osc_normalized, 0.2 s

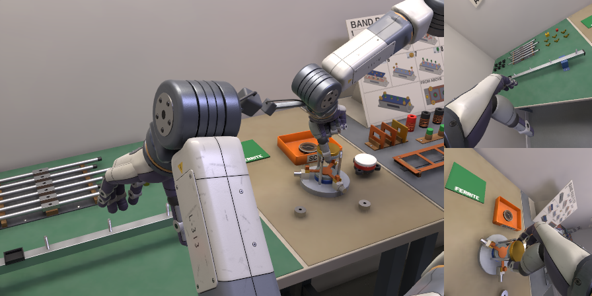R 510 -88 92, -23 -17 -96, 59 -81 0, 29, tips 15 16 124, 15 75 125, 7 45 63, -10 42 56, -22 41 51. L 438 445 241, 0 0 -100, -100 0 0, 96, tips 15 12 123, 21 -106 124, 4 -106 125, -13 -107 122, -28 -104 102. Base. Camera -7 771 665, 61 -62 -50, -72 -70 -1

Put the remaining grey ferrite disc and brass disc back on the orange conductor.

[0.001, 0.000, -0.082, 0.000, 0.000, 0.000, 0.70, 0.000, 0.000, 0.000, 0.000, 0.000, 0.000, 0.000, 0.000, 0.000, 0.000, 0.000, 0.000, 0.000, 0.000, 0.000, 0.000, 0.000, 0.000, 0.000, 0.000, 0.000, -1.00, 0.000, 0.000, 0.000, 0.000, 0.000, 0.000, 0.000, 0.000, 0.000, 0.000, 0.000, 0.000, 0.000, 0.000, 0.000, 0.000, 0.000, 0.000]
